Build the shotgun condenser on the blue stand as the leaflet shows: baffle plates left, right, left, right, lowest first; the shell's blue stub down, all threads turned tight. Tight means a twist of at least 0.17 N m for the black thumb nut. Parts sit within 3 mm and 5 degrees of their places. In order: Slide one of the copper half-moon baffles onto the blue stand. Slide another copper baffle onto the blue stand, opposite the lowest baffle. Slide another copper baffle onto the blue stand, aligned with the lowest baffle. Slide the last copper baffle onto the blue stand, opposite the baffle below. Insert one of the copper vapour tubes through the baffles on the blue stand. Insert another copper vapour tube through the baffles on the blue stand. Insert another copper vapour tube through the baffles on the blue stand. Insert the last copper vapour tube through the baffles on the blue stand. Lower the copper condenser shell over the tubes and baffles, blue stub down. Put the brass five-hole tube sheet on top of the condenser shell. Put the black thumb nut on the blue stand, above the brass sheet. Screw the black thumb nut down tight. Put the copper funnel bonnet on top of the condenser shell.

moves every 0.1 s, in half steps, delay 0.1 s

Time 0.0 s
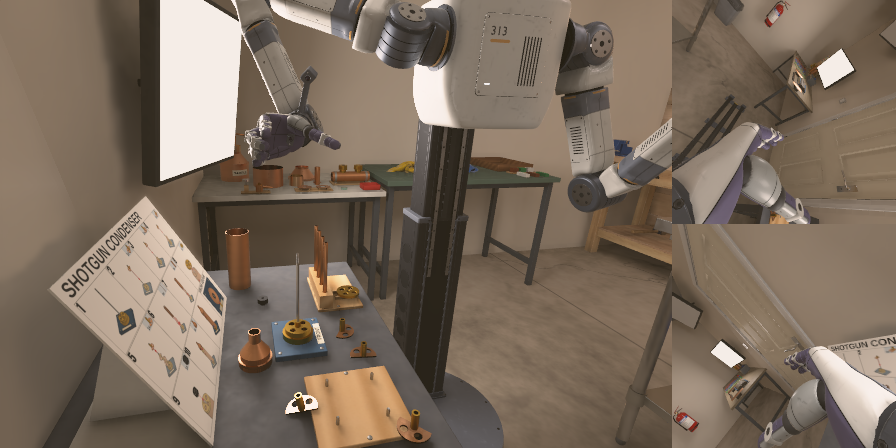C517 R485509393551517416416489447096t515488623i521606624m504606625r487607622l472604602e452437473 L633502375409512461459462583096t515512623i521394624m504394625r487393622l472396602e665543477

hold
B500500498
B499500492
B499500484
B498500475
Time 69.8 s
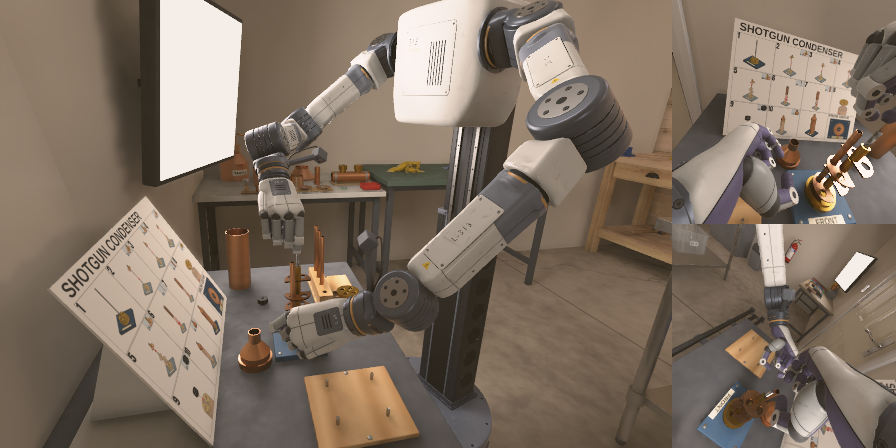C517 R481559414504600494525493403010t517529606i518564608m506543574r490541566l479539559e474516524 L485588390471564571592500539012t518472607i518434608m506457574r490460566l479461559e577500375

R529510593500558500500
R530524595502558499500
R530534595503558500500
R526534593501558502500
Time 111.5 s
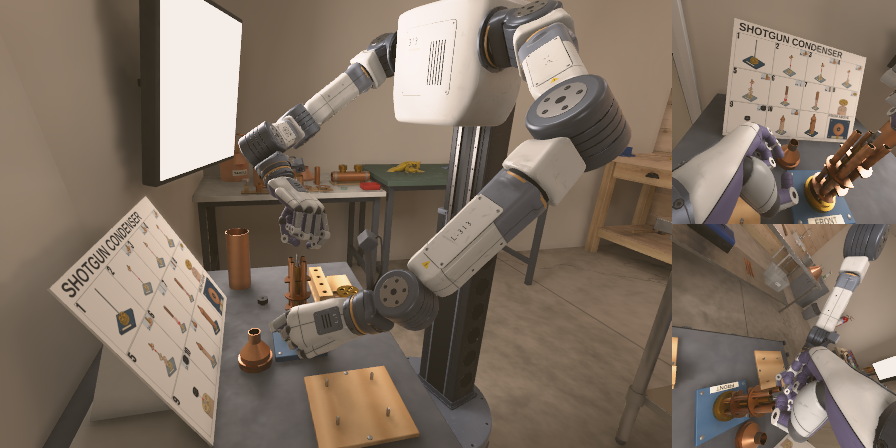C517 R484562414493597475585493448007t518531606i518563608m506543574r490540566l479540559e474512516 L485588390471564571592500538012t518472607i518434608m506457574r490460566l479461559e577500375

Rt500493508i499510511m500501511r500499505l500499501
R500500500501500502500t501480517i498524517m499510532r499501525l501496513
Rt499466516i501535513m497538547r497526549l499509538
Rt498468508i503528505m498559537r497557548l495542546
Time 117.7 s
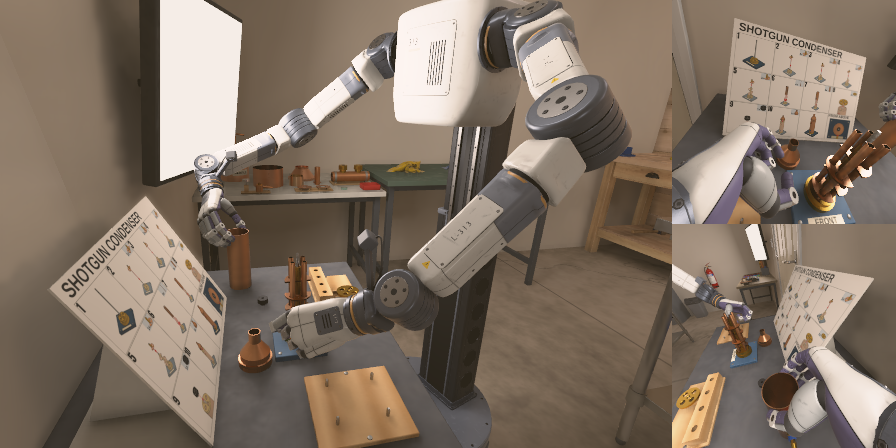C517 R438576472565573480471500404051t516514624i521580625m504580625r487574622l473576610e471515553 L485588390471564571592500539012t518472607i518434608m506457574r490460566l479461559e577500375

R502464499
R508442487500510500500
R520432473500524500500
R535434459500536500500e508488568
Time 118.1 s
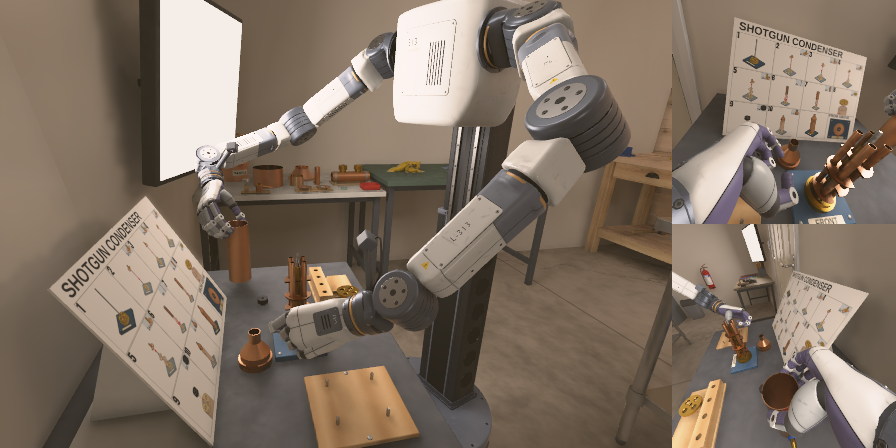C517 R440567469563574476464501407051t515514624i521580625m504580625r487574622l473576610e471514561 L484588390471564571592500538012t518472607i518434608m506457574r490460566l479461559e577500375

R543436451500544500500e506482565
R545438450500546500500e502478553
R545440450499544498500e497478537
R545442450497544500500e506496518
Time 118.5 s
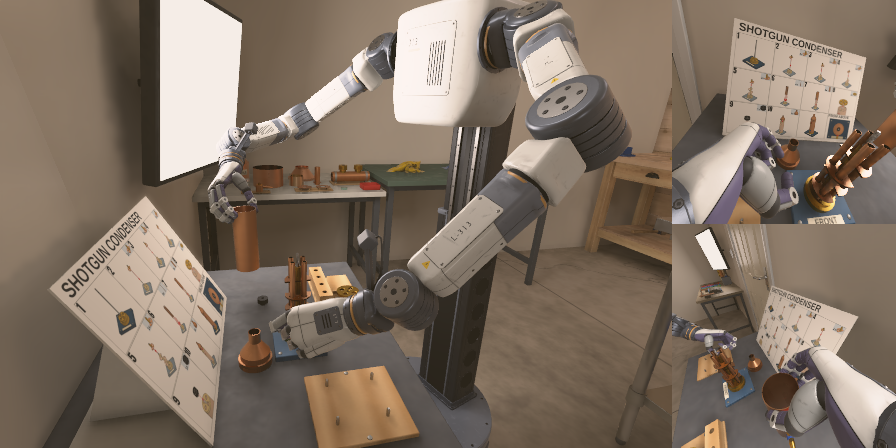C517 R448554458552574458436501423051t515514624i521580625m504580625r487574622l473576610e471509572 L485588390471564571592500538012t518472607i518434608m506457574r490460566l479461559e577500375

R543444451497542500500e514518499
R542442449499542498500e524538482
R544442448499544498500
R544438445500548500500
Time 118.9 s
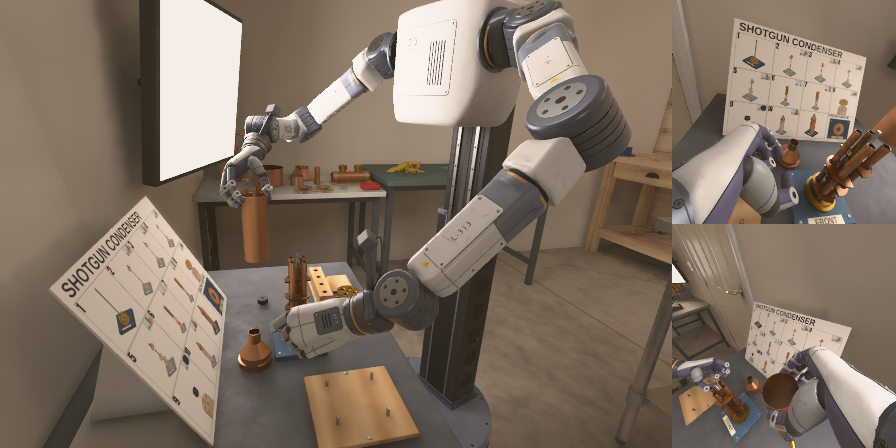C517 R457543447538573444417500445051t515514624i521580625m504580625r487574622l473576610e476516569 L485588390471564571592500539012t518472607i518434608m506457574r490460566l479461559e577500375

R544438442500548500500
R543438444500548500500
R546440444500548500500
R546440441500550500500
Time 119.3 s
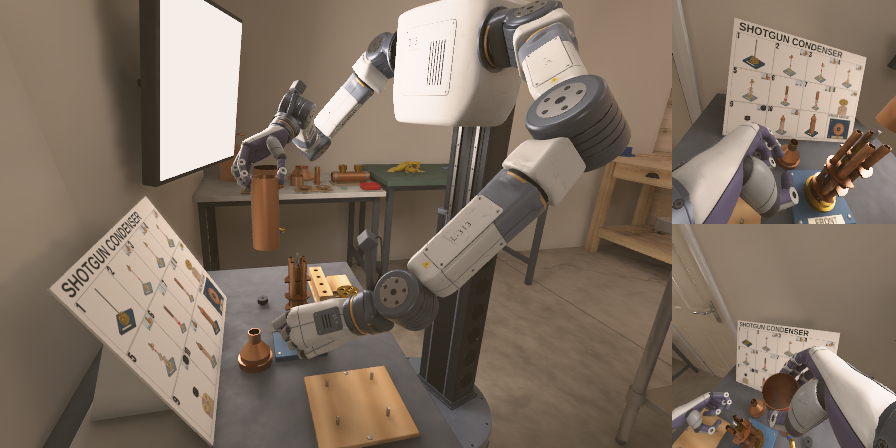C517 R465530435516573434403500476051t515514624i521580625m504580625r487574622l473576610e484528550 L485588390471564571592500539012t518472607i518434608m506457574r490460566l479461559e577500375

R549446439500550500500e527514361
R553456434500550500500e528500355
R555482430503550500500e546496360
R557504428502550499500e551488370
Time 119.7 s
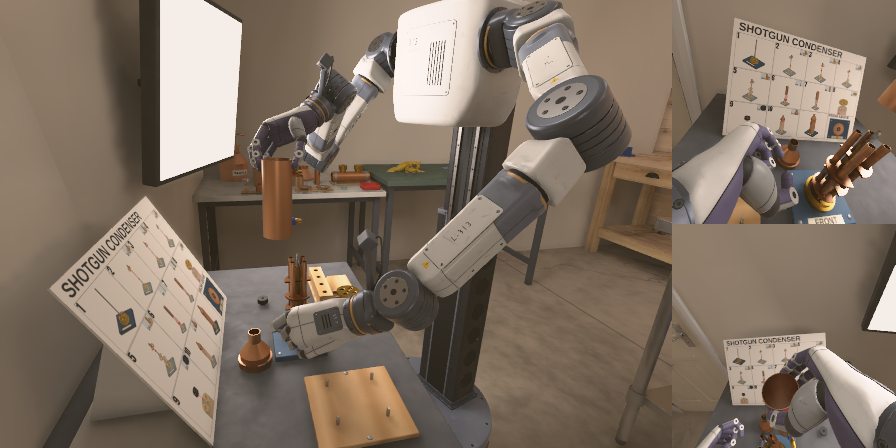C517 R474522422492573432401500512051t515514624i521580625m504580625r487574622l473576610e491530522 L484588390471564571592500538012t518472607i518434608m506457574r490460566l479461559e577500375

R550518440500542500500e534478401
R537518455501530502500e515476429
R519510479500516500500e507484462
hold
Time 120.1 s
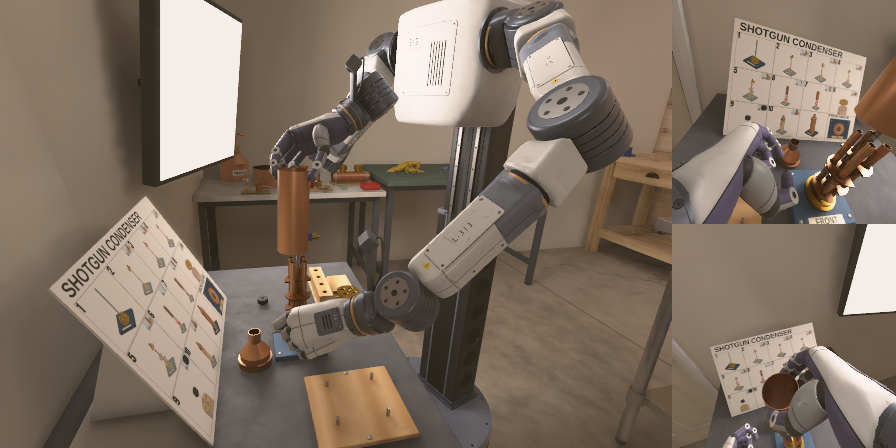C517 R482525412476573436406500535051t515514624i521580625m504580625r487574622l473576610e496526506 L485588390471564571592500538012t518472607i518434608m506457574r490460566l479461559e577500375

hold
hold
hold
hold
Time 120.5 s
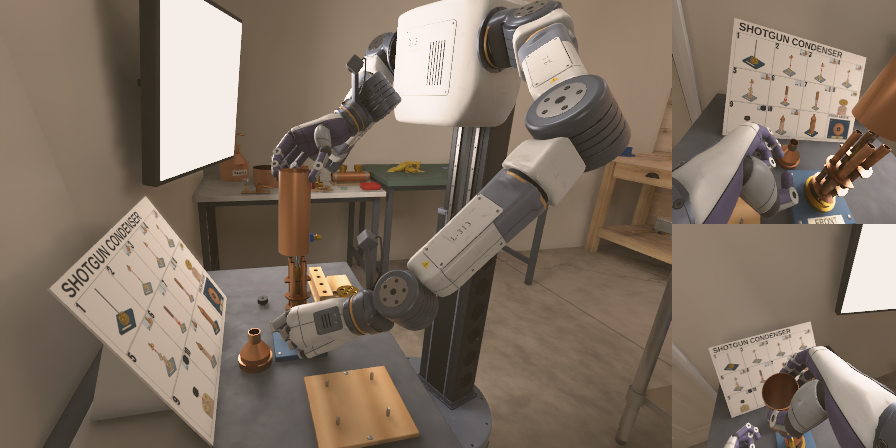C517 R482525413476573436406500535051t515514624i521580625m504580625r487574622l473576610e496526507 L484588390471564571592500538012t518472607i518434608m506457574r490460566l479461559e577500375

hold
R501512502504500499500e487492499
R502526503509500498500e478486501
R501534504t503536490e475486506
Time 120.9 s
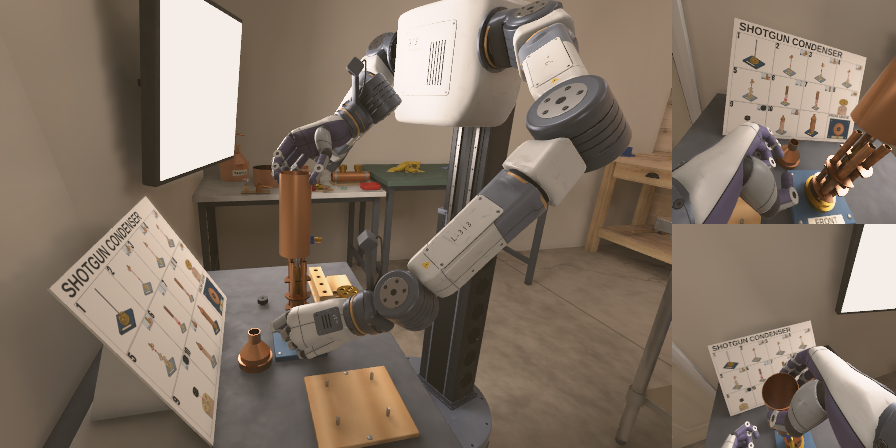C517 R482528413477575438406500535051t515514624i521580625m504580625r487574622l473576610e494525506 L485588390471564571592500538012t518472607i518434608m506457574r490460566l479461559e577500375

R501536502e474488509
R501536502e479490508
R501538502e490498510
R500536503e500506510
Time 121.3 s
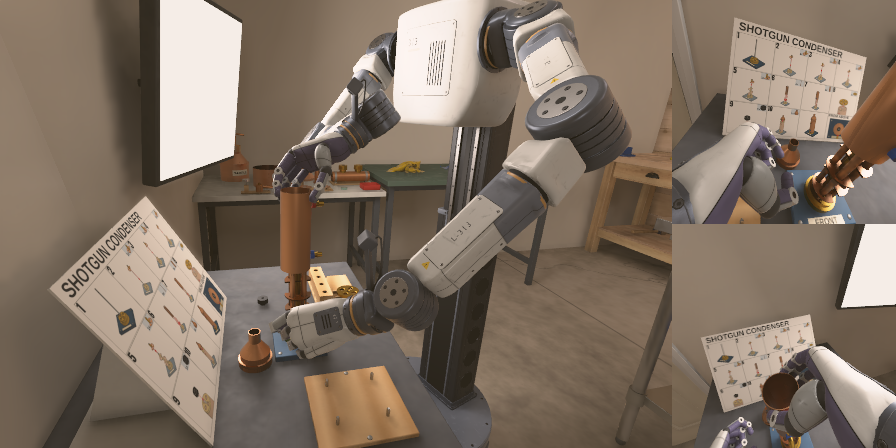C517 R482536413477575439406500535051t515514624i521580625m504580625r487574622l473576610e490523508 L484588390471564571592500539012t518472607i518434608m506457574r490460566l479461559e577500375

R501532502e504508509
R500518500
hold
hold
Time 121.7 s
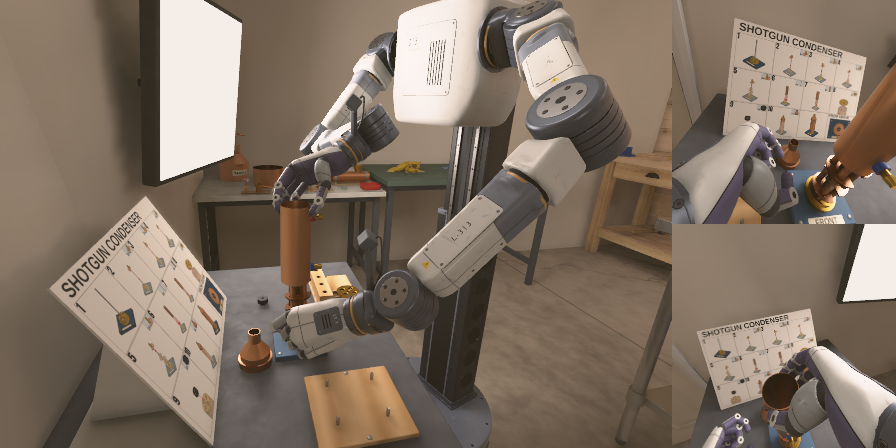C517 R482541413477575439406500535051t515514624i521580625m504580625r487574622l473576610e491524510 L485588390471564571592500539012t518472607i518434608m506457574r490460566l479461559e577500375

hold
R501498502502498499500
R501500502502496499500
hold
hold
